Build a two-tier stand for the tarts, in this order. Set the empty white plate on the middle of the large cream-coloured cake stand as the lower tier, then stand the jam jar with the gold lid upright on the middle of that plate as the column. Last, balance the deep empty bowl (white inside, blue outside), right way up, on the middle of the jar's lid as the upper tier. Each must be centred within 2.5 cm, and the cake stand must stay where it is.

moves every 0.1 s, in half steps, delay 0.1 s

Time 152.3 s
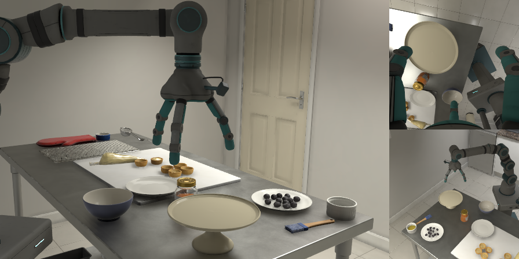C511 R494551484500600500404500471184t500394679i591553679m409553679e387492493

hold
Rt500498499i502501499m498501499
Rt500490495i509505495m491505495
Rt500481487i517510488m483510488
Rt500477483i521512485m479512485
Rt500483486i517510487m483510487
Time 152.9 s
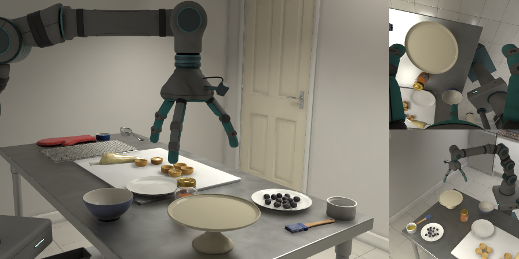C511 R494551484500600500404500471184t500380670i603559672m397559672e387492493

hold
hold
hold
R499500503i500500499m500500499
R497504514500496500500
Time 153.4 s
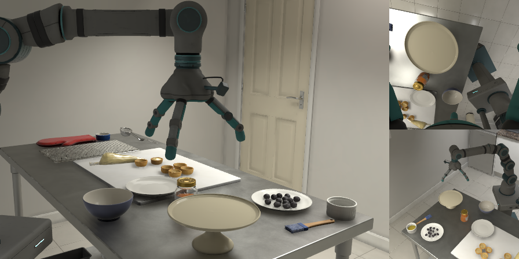C511 R494551484500600500404500471184t500367659i616567662m384567662e387492493

R497512531500490500500
R494520555500482500500
R489528577500476500500
R487534591500470500500
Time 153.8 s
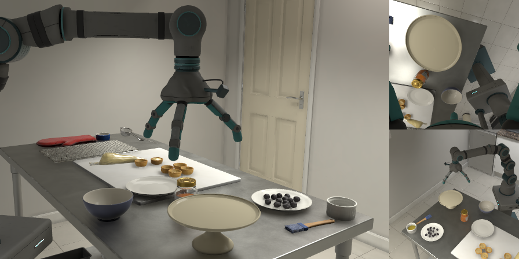C511 R493553491500600500407500464184t500367659i616567661m384567661e386492495

R487536598500466500500
R487534598500464500500
R486536597503464501500
R483536596503464501500
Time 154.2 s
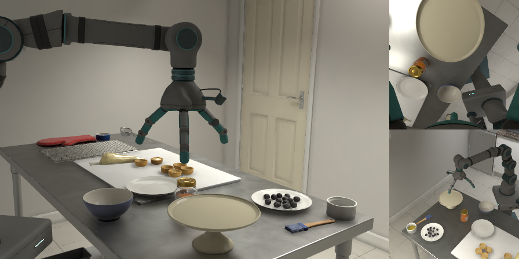C511 R490562514500600499421499439184t500367659i616567661m384567661e383491500

R480536596502466499500
R482534594502466499500
R479534594501464502500
R476536593501464502500
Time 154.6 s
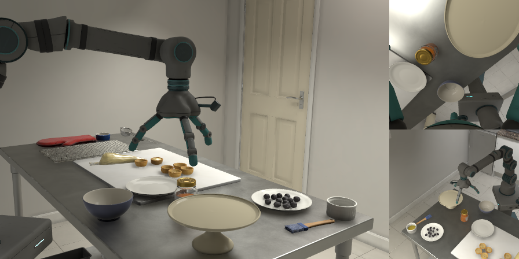C511 R486569532500600499437500422184t500367659i616567661m384567661e383492504

R475536592502464499500
R472536591502464499500
R469536591503464501500
R468536592503464501500
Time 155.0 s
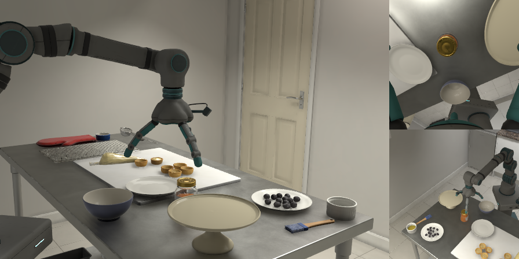C511 R481577553500600499461499408184t500367659i616567661m384567661e383494510

R463536592503464501500
R461538592503466501500
R460540587500468500500
R462546586500468500500
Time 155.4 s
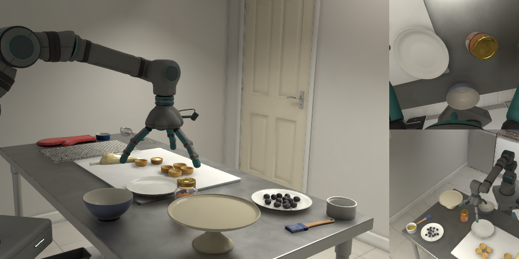C511 R473585573500600500487500401184t500367659i616567661m384567661e383496517

R462550583503470501500
R467556576503474501500
R470562563503478501500
R479564543503486501500
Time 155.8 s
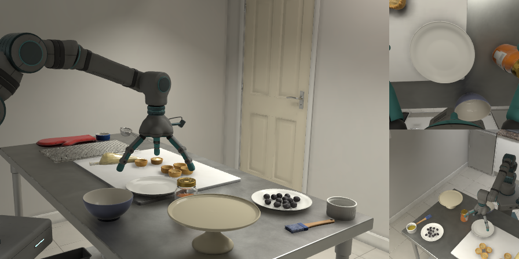C511 R465596591500600499510499401184t500367659i616567661m384567661e384500526

R488556525502492499500
R495544511
R499528503
R502514499
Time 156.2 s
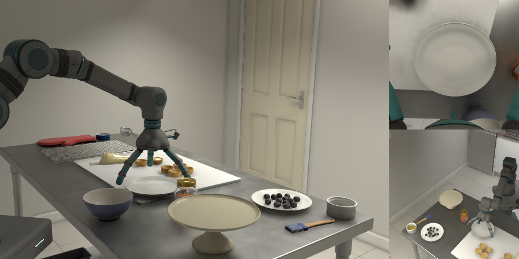C511 R462608598500600499518499402184t500367659i616567661m384567661e385504531

hold
hold
hold
R503508501t500514511i489493508m511493508
R504516502501500502500
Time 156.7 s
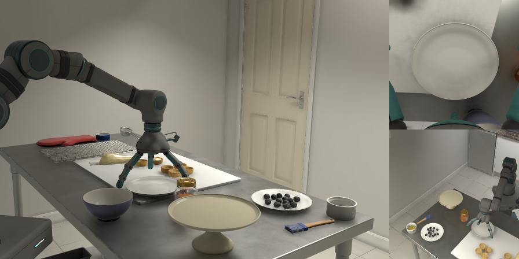C511 R462610598500600500518500402184t500367659i616567661m384567661e386504531

R503518501t500513511i490494508m510494508
R503512501t500510508i490494508m510494508
Rt500511507i489494508m511494508
Rt500512506i489494508m511494508
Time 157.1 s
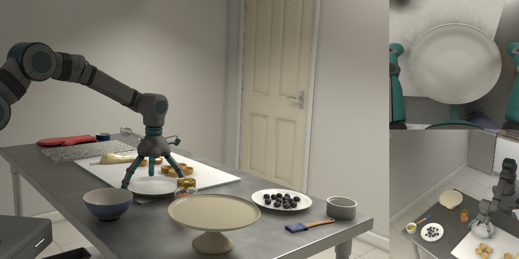C511 R462614598499600500518500402184t500383673i603559671m397559671e387505532

Rt500510503i490494505m510494505
Ri490494503m510494503
Rt500496498i495497502m505498502
Rt500505502i484491507m515492507
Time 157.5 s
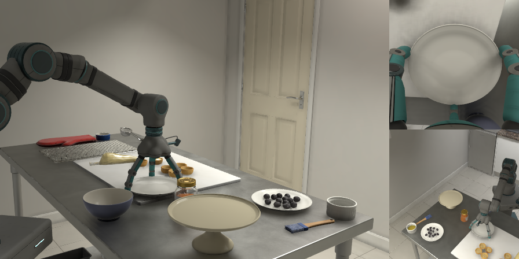C511 R463614598499600500518500402184t500394677i594554677m407553677e387505532

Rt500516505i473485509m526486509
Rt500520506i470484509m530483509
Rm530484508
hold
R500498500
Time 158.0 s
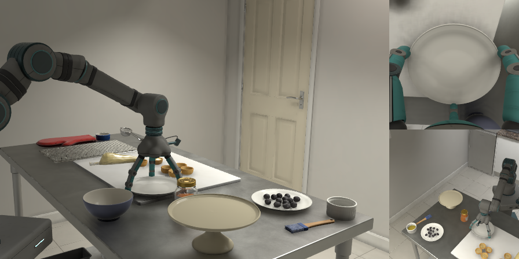C511 R463613598499600500518500402184t500393678i592552678m408552678e387505533

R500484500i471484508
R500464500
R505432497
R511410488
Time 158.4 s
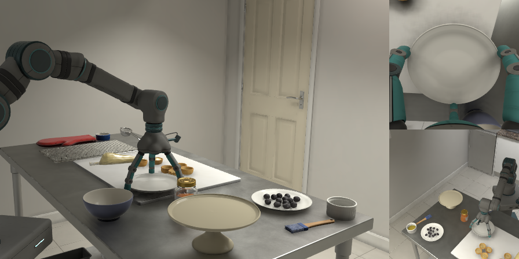C511 R463606598500600501518501402164t500403681i579545683m423544684e386503531

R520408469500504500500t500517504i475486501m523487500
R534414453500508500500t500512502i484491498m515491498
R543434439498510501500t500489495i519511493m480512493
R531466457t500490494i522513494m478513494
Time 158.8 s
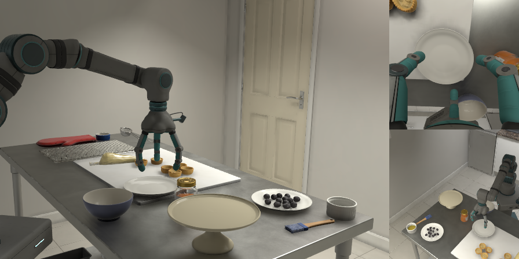C511 R468589591500600501514501401118t500420684i555532684m445532684e385500526

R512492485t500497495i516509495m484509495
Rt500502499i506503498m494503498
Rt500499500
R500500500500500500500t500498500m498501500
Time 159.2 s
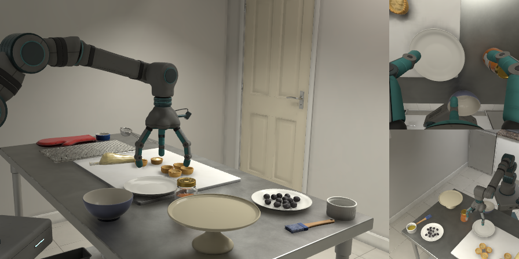C511 R471587587500600500512500401157t500411679i577544679m423544679e386499524

hold
Rt500492500i507505500m493504500
Rt500480498i516510498m483510498
Rt500472491i526515489m474515489
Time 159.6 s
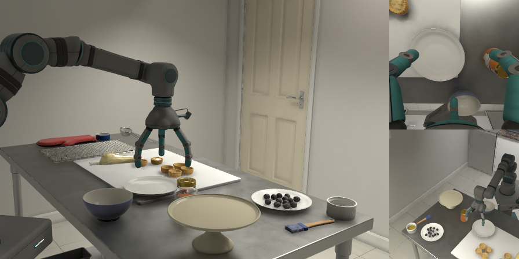C511 R471587587500600500512501401179t500400679i586550679m414550679e386499524

Rt500468481i530517482m470517482
hold
hold
Rt500497496
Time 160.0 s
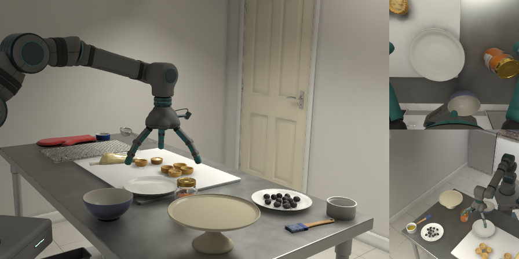C511 R471587587500600500512500401184t500368660i615566662m386566662e386499524

hold
hold
R488508511
R477518523500498500500
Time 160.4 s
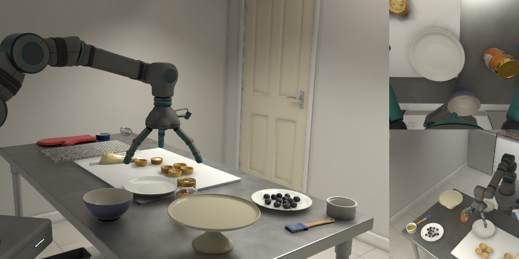C511 R471587587500600500512501401184t500368659i615566661m385566661e386499524

R469530533
R467540537
R469550536
R474554530
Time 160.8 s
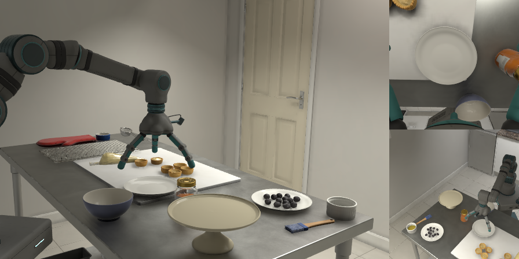C511 R464594594500600500513500401184t500368659i615566661m385566661e384500527

R480558521500500500500
R488556511
R493548504
R498534501
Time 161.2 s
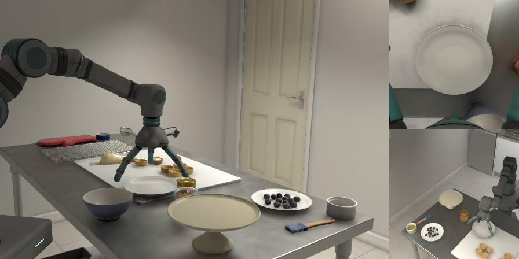C511 R461607598500600500513500401184t500368659i615566661m385566661e385503530

R500516500
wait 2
R500500500
hold
R500506500t500511510i489494508m511494508
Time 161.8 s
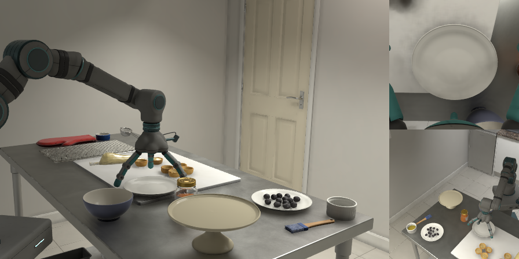C511 R461610598500600500513500401184t500368659i615566661m385566661e385504531

R500514500t500512511
R500520500t500511509i490494507m510494507
R501516502t500511508i490494508m510494508
R501508502t500511507i489494508m511494508
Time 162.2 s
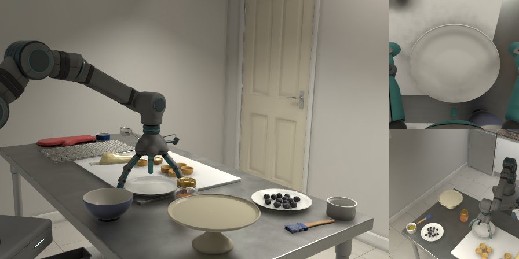C511 R461613598500600500513500401184t500379669i605561669m395561669e386504532

Rt500509506i490494507m510494507
R500500500t500508505i490494505m510494505
Rt500507503i491495503m509495503
Rt500507502i502501499m498501499
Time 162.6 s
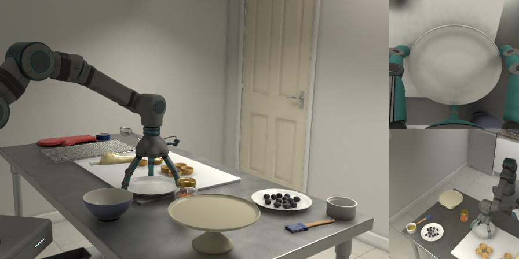C511 R461614599500600500513500401184t500391677i594554677m406554677e386505532

R500500500t500501500i491496504m509496504
Rt500506502i479488508m521488508
Rt500514504i467481509m534481509
Rt500519505i464480508m536480508
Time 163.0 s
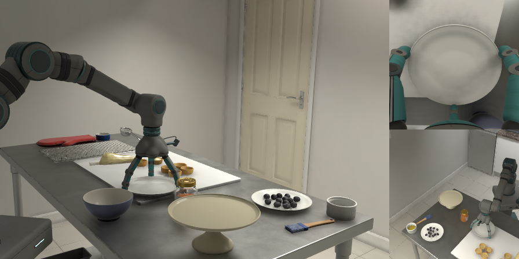C511 R461614598500600500513500401184t500393678i592552678m407552678e386505532

Rt500520506i465482508m536482508
R500502500502500499500
hold
hold
R500488500
